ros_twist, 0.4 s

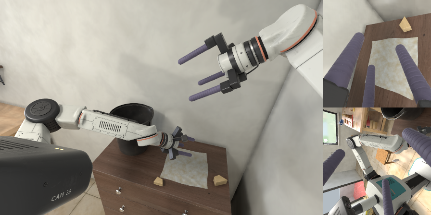R 499 -141 611, 14 81 -57, 86 -39 -33, 116. L 618 -153 235, 53 -66 -52, -84 -36 -40, 68. Camera 51 -180 759, 84 25 -49, 30 -95 3

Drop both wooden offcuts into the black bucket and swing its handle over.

right_twist: {linear: {x: 0.000, y: -0.001, z: 0.000}, angular: {x: 0.00, y: 0.00, z: 0.00}}
right_gripper: {position: 0.116}
left_twist: {linear: {x: 0.026, y: -0.188, z: -0.143}, angular: {x: 0.07, y: 0.02, z: -0.12}}
left_gripper: {position: 0.068}
